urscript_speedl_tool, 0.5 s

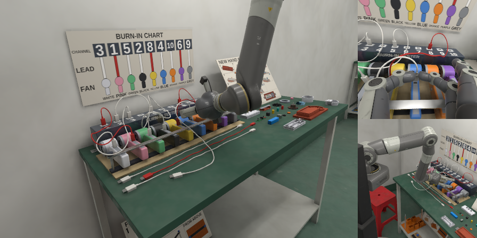R 30 241 789, -52 34 79, 82 -5 56, 5, tips 0 -16 157, 30 94 177, 0 12 161, -30 94 177. Base. Camera 341, -2 33 94, 100 7 0

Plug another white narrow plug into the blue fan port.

speedl(in_tool([-0.009, -0.002, 0.004, 0.00, 0.00, 0.00]), a=5)
rq_move(255)
set_thumb([0.000, 0.000, 0.000])
set_index([0.000, 0.000, 0.000])
set_middle([0.000, 0.000, 0.000])
set_ring([0.000, 0.000, 0.000])
set_base([0.000, 0.000, 0.000])
